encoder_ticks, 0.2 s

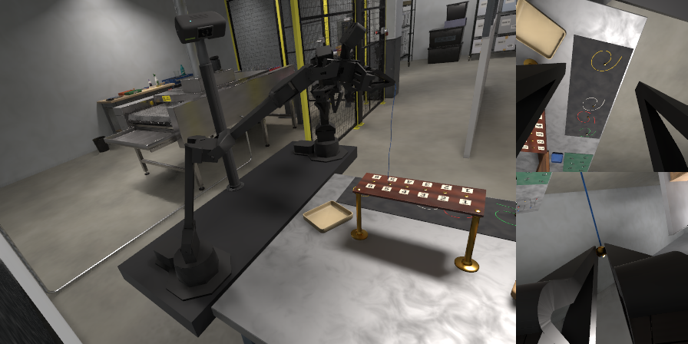R joints 43 17 45 0 44 4, 506 -61 465, 71 65 -27, -66 75 6, 8. L joints 62 25 30 -4 127 57, 270 107 329, 4 4 -100, 3 100 5, 66. Camera 696 -799 616, -61 66 -43, 78 60 -18
2532,2241,2560,2046,2548,2088,8,2748,2328,2387,2001,3490,2701,66

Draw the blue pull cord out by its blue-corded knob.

2533,2238,2541,2046,2534,2089,0,2748,2328,2387,2001,3490,2701,66
